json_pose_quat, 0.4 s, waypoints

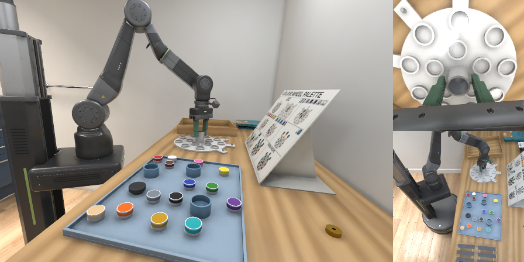R 515 -86 50, 0 0 -100, -89 -45 0, 47. Camera 227 -847 249, 32 92 -22, 95 -32 5
{"arm": {"position": [0.515, -0.086, 0.050], "rotation": [0.000, -0.851, 0.525, -0.002], "gripper": 0.047}}

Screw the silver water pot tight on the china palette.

{"arm": {"position": [0.516, -0.086, 0.051], "rotation": [0.001, -0.994, 0.108, -0.001]}}
